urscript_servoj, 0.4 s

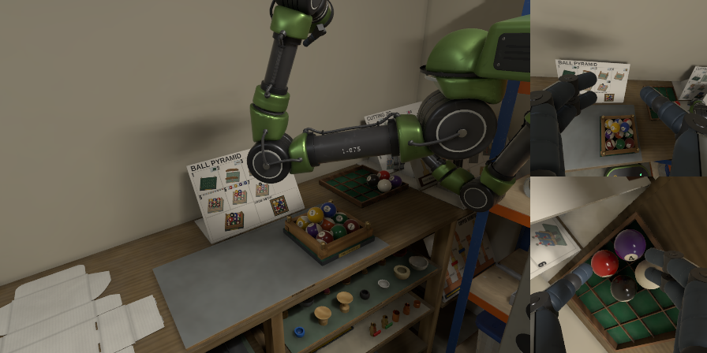R joints -7 15 107 -40 -78 -150, 615 -270 133, 16 -29 -94, -80 52 -30, 58, tips 0 -38 145, 12 37 146, -12 37 147. L joints 45 71 128 105 -105 136, 466 324 670, 83 -16 -53, -12 -99 11, 47, tips 0 33 145, 12 -32 147, -12 -32 146. Torso joints 647. Base. Camera -300 839 741, 80 -41 -43, -49 -87 -8
servoj([-0.1172, 0.2560, 1.8705, -0.6941, -1.3652, -2.6217]) # right
rq_move(139) # right
set_thumb([0.000, -0.038, 0.145]) # right
set_index([0.012, 0.037, 0.146]) # right
set_middle([-0.012, 0.037, 0.147]) # right
servoj([0.7935, 1.2475, 2.2265, 1.8305, -1.8405, 2.3781]) # left
rq_move(159) # left
set_thumb([0.000, 0.033, 0.145]) # left
set_index([0.012, -0.032, 0.147]) # left
set_middle([-0.012, -0.032, 0.146]) # left
set_torso([0.647])
set_base([0.000, 0.000, 0.0000])

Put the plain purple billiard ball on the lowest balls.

servoj([-0.1024, 0.1987, 1.7657, -0.7227, -1.2264, -2.5208]) # right
rq_move(138) # right
set_index([0.012, 0.037, 0.147]) # right
set_middle([-0.012, -0.033, 0.146]) # left
set_base([0.000, 0.000, 0.0002])
